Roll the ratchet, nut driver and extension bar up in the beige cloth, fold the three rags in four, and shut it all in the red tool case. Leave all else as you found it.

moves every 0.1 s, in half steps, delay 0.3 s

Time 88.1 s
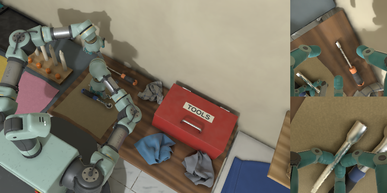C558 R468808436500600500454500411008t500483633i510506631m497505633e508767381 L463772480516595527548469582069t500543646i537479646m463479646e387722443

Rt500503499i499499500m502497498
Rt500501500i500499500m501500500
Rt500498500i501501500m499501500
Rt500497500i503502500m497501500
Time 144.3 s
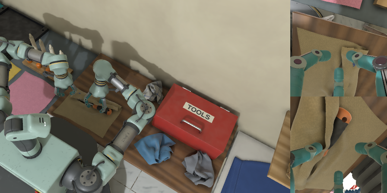C558 R467794409487594469463466414064t500460647i534520647m465520647e522748377 L427789426499600500474500597031t500524646i520488647m480489647e360736444

R493496481
R493498481
R494498482
R494500482
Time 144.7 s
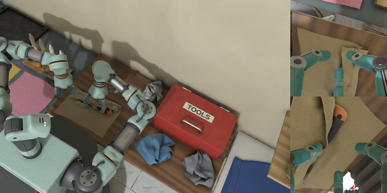C558 R466793407487594469463466414064t500460647i534520647m465520647e523748376 L427789426499600500474500597031t500524646i520488647m480489647e360736444

R494502482
R493502483
R494502485
R496500489
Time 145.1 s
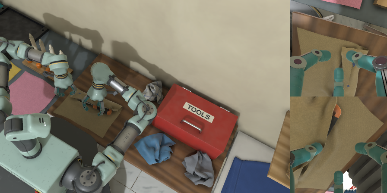C558 R464793404487594469463466414064t500460647i534520647m465520647e524748376 L427789426499600500474500597031t500524646i520488647m480489647e360736444

R499500491
hold
hold
hold
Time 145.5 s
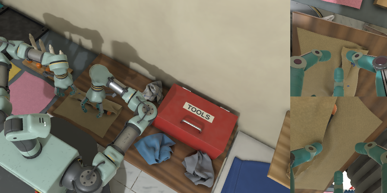C558 R463794402487594469462466414064t500460647i534520647m465520647e524748376 L427789426499600500474500597031t500524646i520488647m480489647e360736444

hold
hold
hold
hold
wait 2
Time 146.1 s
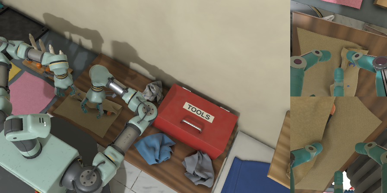C558 R463794402487594469463466414064t500460647i534520647m465520647e525749375 L427789426499600500474500597031t500524646i520488647m480489647e360736444

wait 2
R501494497502502499500t500504500i496498500m504498500 L501496497500504500500t500504500i503498500m497497499
R501488495502506499500t500512500i490494500m511494500 L503494498498506501500t500512500i511494500m489493499
R504478491504512495500t500507499i492495498m509495498 L504492500494512501500t500516500i514492500m486492500
R505470488505518492500t500502500i498499500m502499500 L505490501492516502500
R508464486506524490500t500502500i498499500m502499500 L505488501489520502500
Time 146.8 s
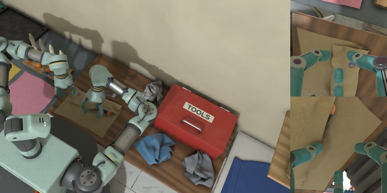C558 R463794402487594469461467414055t500465647i531518647m469518647e525748375 L427789426499600499476501597039t500528647i524486647m476486646e360736444

R507464484507528489500t500512497i487493496m513493496e513462490 L508488502488522503500
R509468481507530489500t500503500i498499500m502499500e519468484 L510490501488522503500
R507478477507530489500t500505499i494496498m506496498e519476484 L513492499488522503500
R508486474507530491500t500497501i504502502m496502502 L514494496488520500500
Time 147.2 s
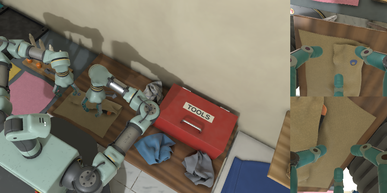C558 R465789400488596474449472419040t500472646i524514646m476514646e527742374 L428788426498600493486506599063t500540647i534480647m466481647e361735444

R509494472505532492500t500498501 L514494496488520500500
R509500472505532492500 L513500495490518499500
R509502472505532492500 L514500496490518499500
R510500473505532492500 L516500495490518499500
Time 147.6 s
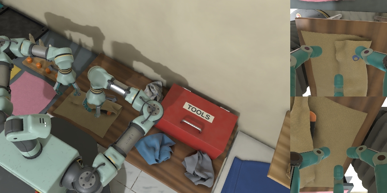C558 R466786396490597480433479429036t500473646i522513646m478513646e531737371 L430787426496599486499514599064t500540647i535480647m466480647e363734444

R509500472505532492500 L516498495488518500500
R509500472505532492500 L516498495491518501500
R509502472506532494500 L514498496491518501500
R509502472506532494500 L514498496490518499500
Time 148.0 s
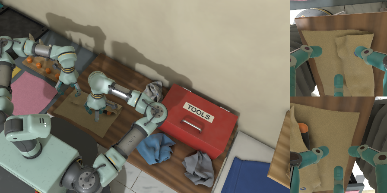C558 R468787392491598485420484442039t500472647i524514646m477513646e534734367 L432787426494598480510520597064t500540647i535480647m466480647e366735445

R509502472505532492500 L514498496488516500500
R507500473505532492500 L515498494488516500500
R507502473505532492500 L513500495490516499500
R507502473507532491500 L513502495490516499500
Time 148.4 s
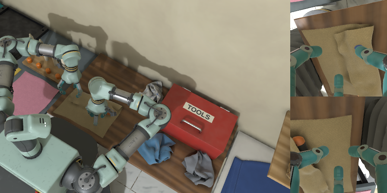C558 R469787388493599490410489459039t500472647i524514646m476513646e537731364 L435787425492597475520526594064t500540647i535480647m466480647e370735445

R504504472507532491500e507490491 L511502496491516501500
R499508475507532491500e501490497 L510506494493512500500
R495510475506532494500 L509510495496510500500
R492514479507530496500 L504516495
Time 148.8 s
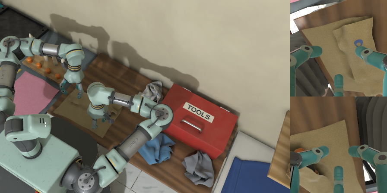C558 R470788383496600495403495477039t500472647i524514646m476513646e538727362 L437788424489595470529532590064t500540647i535480647m466480647e373735445

R491514480505526497500 L501516495
R492512486505518497500 L500512496
R492506491503512498500 L500508496
R496502493 L501502497
